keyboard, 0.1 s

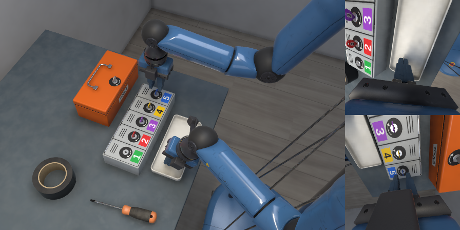R -26 878 690, 0 100 0, -93 0 37, 20. L 19 954 459, -36 91 19, 86 40 -31, 1. Camera 992, 3 84 55, 100 -3 0

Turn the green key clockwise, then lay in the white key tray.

L> z19
